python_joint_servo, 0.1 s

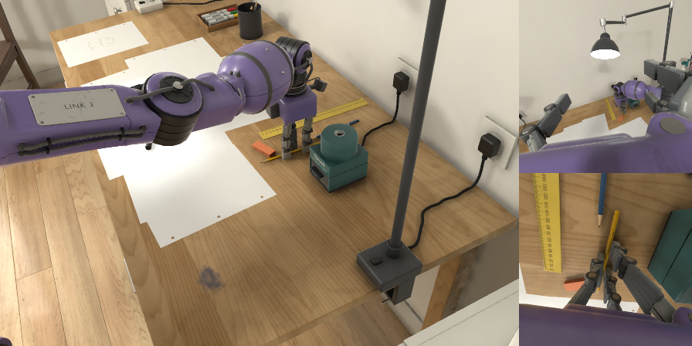R joints 77 54 -28 29 61 -82 -147, 682 -517 19, 0 0 -100, -74 -67 0, 7. L joints 79 34 -13 137 -131 69 28, 508 -111 533, 51 -86 -7, -86 -51 2, 128. Torso joints 417. Camera -174 -791 768, 67 29 -68, 33 -94 -8
right.servo_j([1.340, 0.948, -0.489, 0.513, 1.064, -1.428, -2.567])
right.gripper.move(0.007)
left.servo_j([1.373, 0.590, -0.231, 2.390, -2.281, 1.205, 0.487])
left.gripper.move(0.128)
torso.move(0.417)

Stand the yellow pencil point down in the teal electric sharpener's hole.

right.servo_j([1.339, 0.950, -0.488, 0.520, 1.064, -1.431, -2.564])
right.gripper.move(0.000)
